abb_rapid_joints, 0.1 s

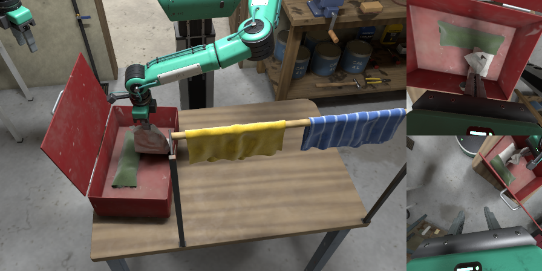R joints 124 101 -98 120 -83 114 -114, 350 -550 464, 0 0 -100, 70 71 0, 47. L joints 80 -17 -106 73 84 -75 -8, 454 -242 172, 0 1 -100, -99 17 0, 3. Torso joints 813. Base. Camera 1287 -159 1091, -63 9 -77, 14 99 0
T_ROB_R: MoveAbsJ [123.7,100.9,-98.2,119.7,-82.8,114.3,-114.5], vmax, fine, tool0;
T_ROB_R: g_MoveTo 47.0;
T_ROB_L: MoveAbsJ [79.7,-16.6,-105.8,73.0,83.7,-75.2,-8.1], vmax, fine, tool0;
T_ROB_L: g_MoveTo 2.7;
Set_torso [812.6];
Set_base [0.0,0.0,0.0];

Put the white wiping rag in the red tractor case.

T_ROB_L: MoveAbsJ [78.4,-17.2,-106.2,69.2,83.3,-74.4,-11.0], vmax, fine, tool0;
T_ROB_L: g_MoveTo 1.8;
Set_base [0.0,-0.2,0.0];
